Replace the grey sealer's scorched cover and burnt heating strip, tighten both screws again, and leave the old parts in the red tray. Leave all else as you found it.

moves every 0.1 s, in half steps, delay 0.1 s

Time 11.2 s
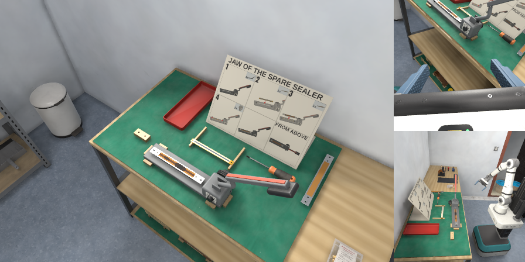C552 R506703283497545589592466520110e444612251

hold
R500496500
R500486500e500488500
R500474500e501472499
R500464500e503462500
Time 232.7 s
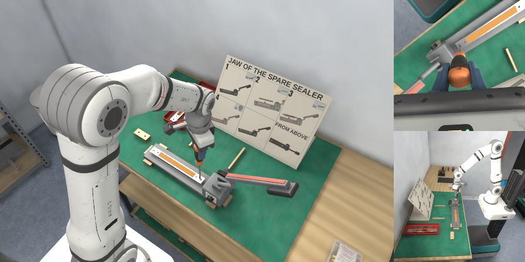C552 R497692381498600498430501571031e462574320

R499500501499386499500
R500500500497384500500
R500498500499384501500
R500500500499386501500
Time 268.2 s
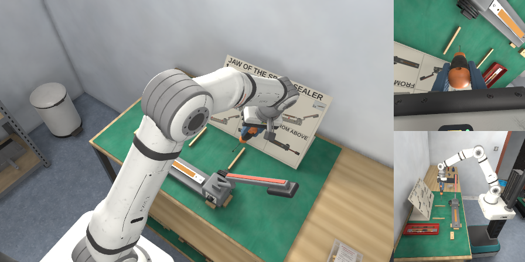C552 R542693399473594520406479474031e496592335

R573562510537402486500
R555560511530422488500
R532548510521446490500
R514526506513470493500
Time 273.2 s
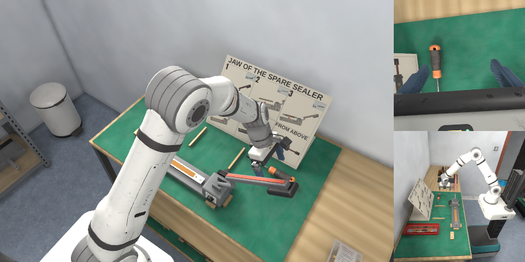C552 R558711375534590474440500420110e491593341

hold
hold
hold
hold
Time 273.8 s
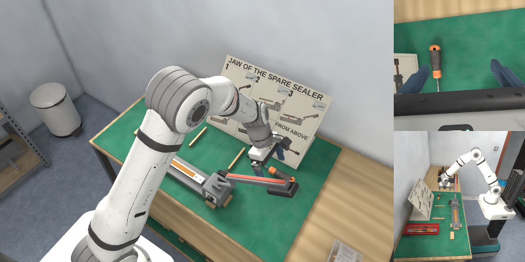C552 R558711375534590474440500420110e491593341

done
